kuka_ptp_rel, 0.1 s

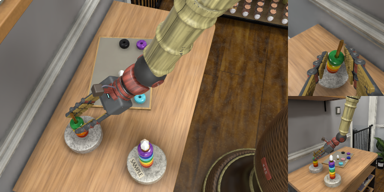R joints 24 27 42 89 132 37 6, 727 -172 122, 79 14 -60, 31 -93 19, 40. Torso joints 252. Camera 538 169 830, -1 -50 -87, -100 9 -4

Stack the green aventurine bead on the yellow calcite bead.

PTP_REL {A1 0.03, A2 0.14, A3 0.08, A4 -0.11, A5 0.07, A6 0.08, A7 -0.12}
GRIP(31.1)
